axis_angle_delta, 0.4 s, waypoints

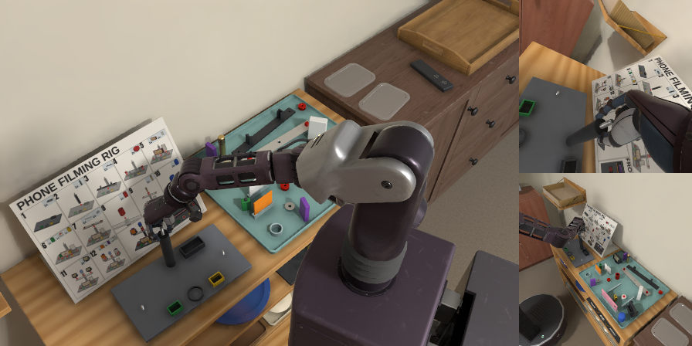R 553 -183 152, -2 0 -100, 80 60 -1, 8, tips 4 25 105, 24 53 106, 6 38 59, -8 35 52, -18 34 47. Base. Camera 17 327 1184, 31 -58 -76, -89 -46 -1

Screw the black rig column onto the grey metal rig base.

position: -0.1 0.0 0.0; rotation: -0.92 0.12 -0.38 0.1; gripper: 0.0; thumb: 1.3 1.1 -0.4; index: -0.8 -1.1 -0.5; middle: 0.0 0.0 -0.1; little: 0.0 0.0 0.0
base: 0.0 0.0 0.0
